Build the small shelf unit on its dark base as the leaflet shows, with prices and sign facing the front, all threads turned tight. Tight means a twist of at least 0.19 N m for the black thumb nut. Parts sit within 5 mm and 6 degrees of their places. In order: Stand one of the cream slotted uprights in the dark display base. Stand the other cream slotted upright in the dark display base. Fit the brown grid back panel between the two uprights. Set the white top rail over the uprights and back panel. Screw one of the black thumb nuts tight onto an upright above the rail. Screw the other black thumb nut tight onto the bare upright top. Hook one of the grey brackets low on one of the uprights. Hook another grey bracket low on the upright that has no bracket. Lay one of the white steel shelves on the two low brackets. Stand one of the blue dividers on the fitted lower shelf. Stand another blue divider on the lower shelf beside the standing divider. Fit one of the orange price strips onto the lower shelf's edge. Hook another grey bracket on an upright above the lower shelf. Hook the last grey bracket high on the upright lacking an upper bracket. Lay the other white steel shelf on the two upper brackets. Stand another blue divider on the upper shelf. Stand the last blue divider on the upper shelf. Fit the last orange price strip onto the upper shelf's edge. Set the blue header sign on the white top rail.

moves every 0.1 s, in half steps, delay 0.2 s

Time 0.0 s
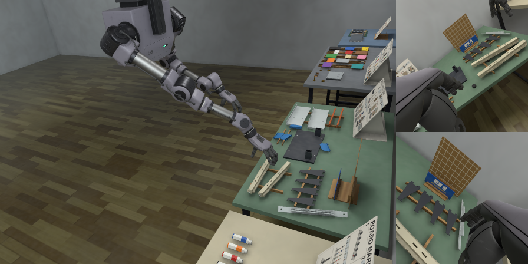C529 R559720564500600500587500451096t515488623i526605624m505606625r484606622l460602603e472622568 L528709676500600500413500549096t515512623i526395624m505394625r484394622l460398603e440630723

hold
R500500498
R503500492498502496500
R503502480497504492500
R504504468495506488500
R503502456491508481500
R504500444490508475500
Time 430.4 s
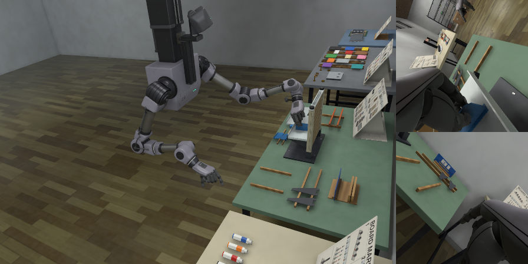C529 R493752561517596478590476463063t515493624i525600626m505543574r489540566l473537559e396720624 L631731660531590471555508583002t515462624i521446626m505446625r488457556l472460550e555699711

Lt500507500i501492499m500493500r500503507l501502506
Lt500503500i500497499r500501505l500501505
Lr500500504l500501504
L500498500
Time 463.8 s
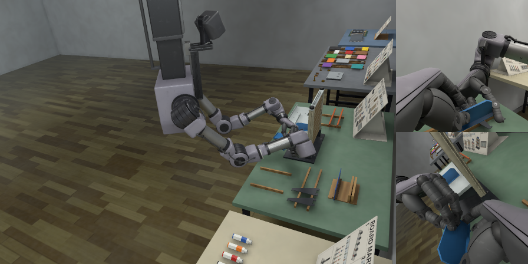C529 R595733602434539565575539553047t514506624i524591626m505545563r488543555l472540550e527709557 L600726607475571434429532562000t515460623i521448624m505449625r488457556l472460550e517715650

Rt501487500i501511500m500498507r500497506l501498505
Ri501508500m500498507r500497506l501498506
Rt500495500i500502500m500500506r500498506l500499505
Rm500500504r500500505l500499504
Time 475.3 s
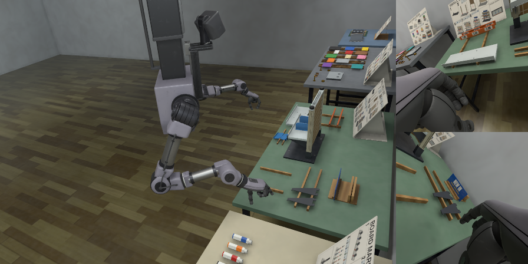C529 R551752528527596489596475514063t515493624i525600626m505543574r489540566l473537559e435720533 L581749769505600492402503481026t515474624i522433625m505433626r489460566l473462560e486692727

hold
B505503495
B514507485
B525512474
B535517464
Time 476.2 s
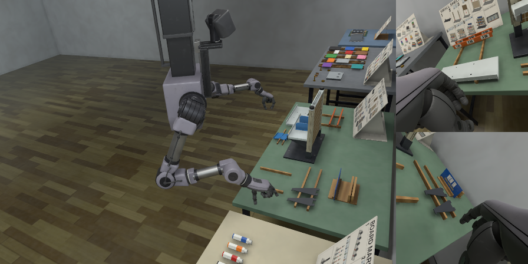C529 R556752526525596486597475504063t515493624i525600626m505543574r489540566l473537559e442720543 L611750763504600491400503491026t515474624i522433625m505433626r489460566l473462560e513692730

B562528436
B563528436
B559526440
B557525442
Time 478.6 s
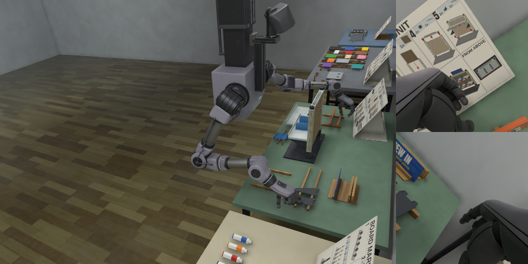C529 R580752512517596477589475463063t515493624i525600626m505543574r489540566l473537559e483720575 L725753718499600496410501543026t515474624i522433625m505433626r489460566l473462560e626688719

L493508520
L496504506502502500500
hold
hold
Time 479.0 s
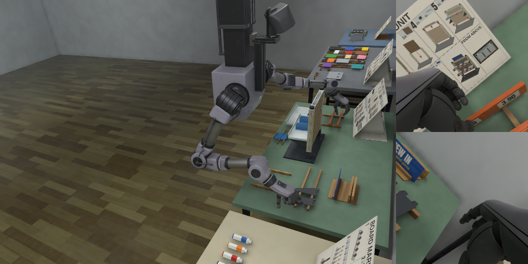C529 R580752512517596477589475463063t515493624i525600626m505543574r489540566l473537559e483720575 L722756728500600500413500549026t515474624i522433625m505433626r489460566l473462560e627686720

L500504498
L500510498
L500516498500500502500
L500518498
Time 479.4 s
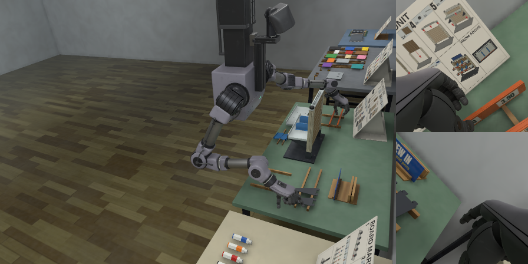C529 R580752512517596477589475463063t515493624i525600626m505543574r489540566l473537559e483720575 L722756728500600500413500549026t515474624i522433625m505433626r489460566l473462560e627686720

L502518498
L500520500
L500518500
L500516500
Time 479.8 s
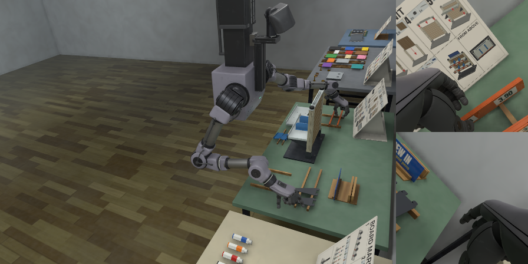C529 R580752512517596477589475463063t515493624i525600626m505543574r489540566l473537559e483720575 L722760727499600500413499549026t515474624i522433625m505433626r489460566l473462560e629687716

L502512500
L500510500
hold
hold
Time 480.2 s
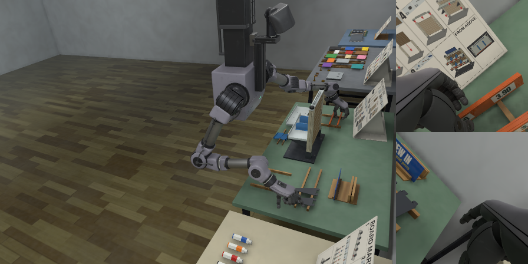C529 R580752512517596477589475463063t515493624i525600626m505543574r489540566l473537559e483720575 L722763727499600500413499549026t515474624i522433625m505433626r489460566l473462560e631688713

Lt500497500i500502500m500503500
Lt500494500i499505500m500506500
Lt500494500i499506500
Lt500495500i499506500m500506500
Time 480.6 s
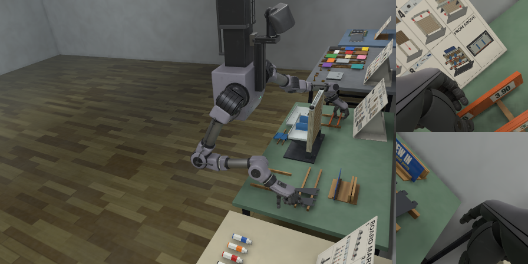C529 R580752512517596477589475463063t515493624i525600626m505543574r489540566l473537559e483720575 L722764727499600500413499549023t515472624i522434626m505435626r489460566l473462560e631688713

Lt500495500i499506500m500506500
Lt500496500i499506500m500506500
Lt500495500i499506500m500506500
Lt500495500i499506500
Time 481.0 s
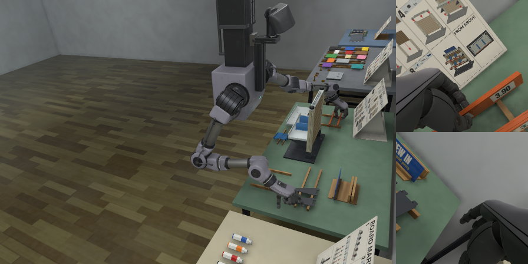C529 R580752512517596477589475463063t515493624i525600626m505543574r489540566l473537559e483720575 L722764727499600500413499549009t515465625i521442626m505442626r489460566l473462560e631688713

Lt500495498i500503498m500503498
Lt501487495i500506497m500506496r500500498l500500498
Lt502479491i499509495m500510494r500500497
Lt503479491i499511495l500500497
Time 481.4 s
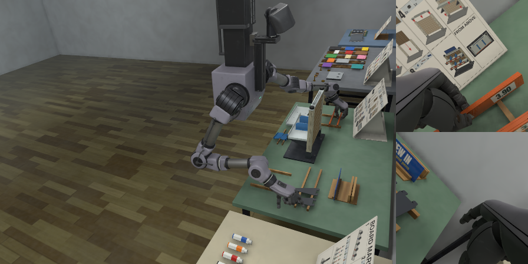C529 R580752512517596477589475463063t515493624i525600626m505543574r489540566l473537559e483720575 L722764727499600500413499549005t515464625i521445626m505445626r489460566l473462560e631688713

Lm500511494r500500497
Lt503480492r500500497l500500498
Li499511496l500500498
L500498500r500500497l500500498
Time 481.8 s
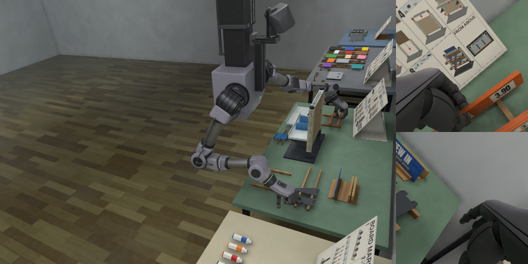C529 R580752512517596477589475463063t515493624i525600626m505543574r489540566l473537559e483720575 L722764727499600500413499549003t515462624i521445625m505445625r489460562l473462556e631688713

L500494500
L500486502r500499497l500499498
L500478502
L500472500
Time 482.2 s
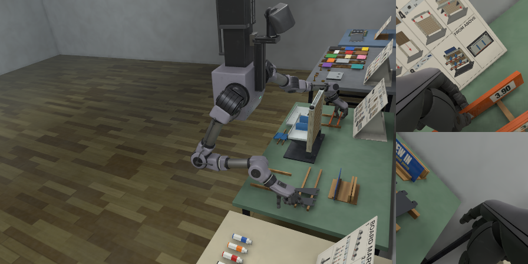C529 R580752512517596477589475463063t515493624i525600626m505543574r489540566l473537559e483720575 L722763727499600500413499549003t515463624i521445625m505445625r489460559l473462554e631688713

L500470500r500499499l500499498
L500472500
L500478500
L500486498
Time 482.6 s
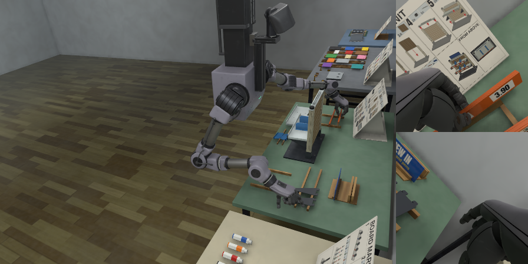C529 R580752512517596477589475463063t515493624i525600626m505543574r489540566l473537559e483720575 L722757727499600501413499549003t515463624i521445625m505445625r488458557l473461552e628687718

hold
hold
hold
L491492485502502500500
L476484464504506500500
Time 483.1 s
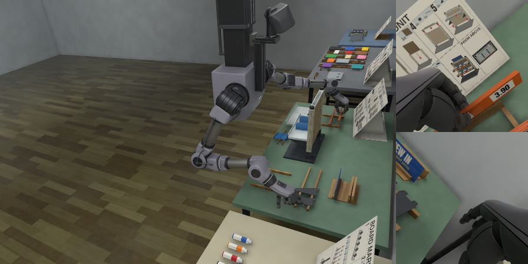C529 R580752512517596477589475463063t515493624i525600626m505543574r489540566l473537559e483720575 L722755727499600500413499549003t515463624i521445625m505445625r488458557l472461551e627685720

L460484443504508502500
L451488428504510502500
L453494429502510502500
L464498445500506502500
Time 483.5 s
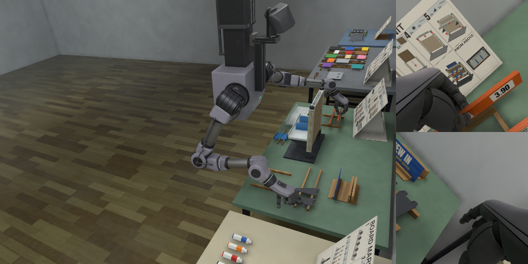C529 R580752512517596477589475463063t515493624i525600626m505543574r489540566l473537559e483720575 L717752721499600503415498552003t515463624i521445625m505445625r488458557l472461551e620682727

L480500471
L493500489
hold
hold
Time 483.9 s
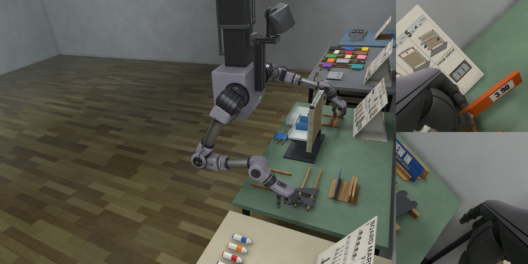C529 R580752512517596477589475463063t515493624i525600626m505543574r489540566l473537559e483720575 L709752709498600505417496556003t515463624i521445625m505445625r488458557l472461551e615677734

hold
R500492500e500492500 L500492502e502494498
R500480500e500480500 L502480502e502482498
R500466500e500466500 L502466500500502500500e500468498
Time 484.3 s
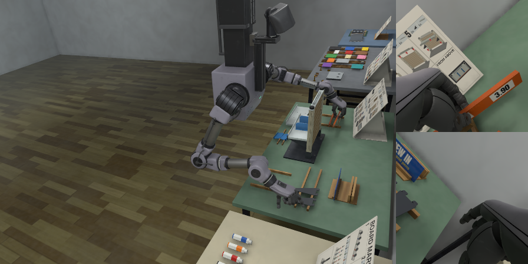C529 R580752512517596477589475463063t515493624i525600626m505543574r489540566l473537559e483720575 L709752709498600504417496556003t515463624i521445625m505445625r488458557l472461551e615677734

R500456500e500460500 L500456500e500456502
R500446500e500456498 L500444500e502440506
R500450500e500458498 L500448500e502444506
R500454500e500458498 L500454500e500452502
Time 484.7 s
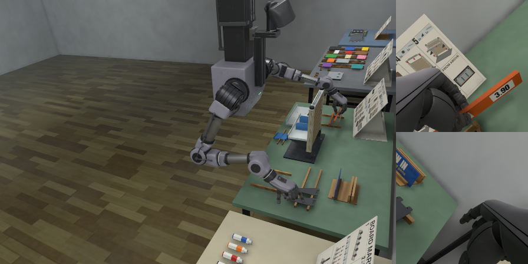C529 R580744512517596477589475463063t515493624i525600626m505543574r489540566l473537559e483713575 L709743709498600504418496557003t515463624i521445625m505445625r488458557l472461551e615670734

R500458500e500458500 L500458500e500458500
R500458500e500458500 L500458500e500460500
R500458500e500458500 L500458500e500458500
R500462500e500460500 L500462500e498462500
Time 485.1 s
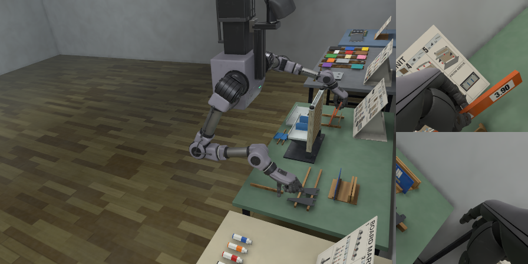C529 R580734512517596477590475463063t515493624i525600626m505543574r489540566l473537559e483705575 L709733709498600504418496557003t515463624i521445625m505445625r488458557l472461551e615659735

R500462500e500460500 L500462500e498464500
R500462500e500460500 L500460500e500462498
R500460500e500458500 L500458500e500460500
R500460500e500458500 L500460500e498462500
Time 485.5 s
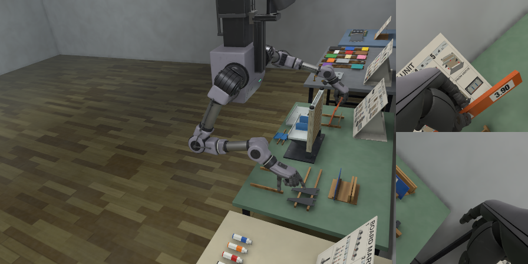C529 R580725512517596477590475463063t515493624i525600626m505543574r489540566l473537559e483696575 L709725709498600504418496557003t515463624i521445625m505445625r488458557l472461551e615651735

R500466500e502458502 L500466500e498470496
R500478500e502464504 L500478500i499512495m500510495r500499499l500499500e496482494
R500492500
hold
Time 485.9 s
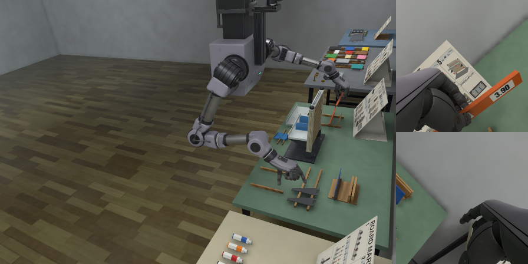C529 R580718512517596477589475463063t515493624i525600626m505543574r489540566l473537559e483687575 L709717709498600504418496557003t515463624i521445625m505445625r488458556l472461551e615642734

L500498500
hold
hold
B499500502
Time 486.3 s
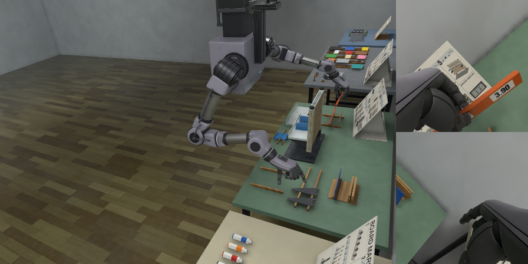C529 R580717512517596477589475463063t515493624i525600626m505543574r489540566l473537559e483685575 L709717709498600504418496557003t515463624i521445625m505445625r488457556l472460551e615642734

B493501512
B484502529
B475503547
B469503557
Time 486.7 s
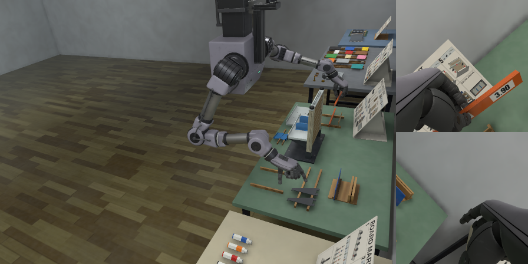C529 R581717513518596477590475465063t515493624i525600626m505543574r489540566l473537559e482685575 L706716713498600504416496555003t515463624i521445625m505445625r488457556l472460551e613642735

B467503560
B469503556
B475503547
B485502528
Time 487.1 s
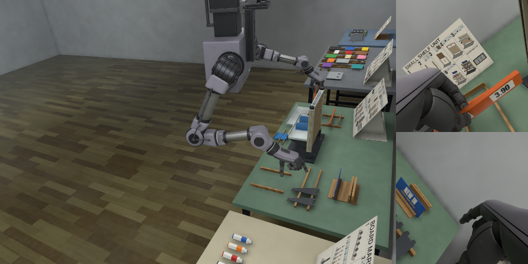C529 R587717529521596480595475480063t515493624i525600626m505543574r489540566l473537559e480685574 L677716747497600503409496540003t515463624i521445625m505445625r488457556l472460551e584641752

hold
hold
hold
hold
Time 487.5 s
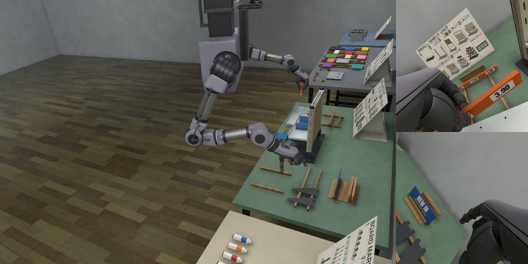C529 R589717536523596482596475487063t515493624i525600626m505543574r489540566l473537559e479685573 L663717760497600503406496533003t515463624i521445625m505445625r488457556l472460551e565641760

hold
hold
L495504482500502500500
L487508461500504502500
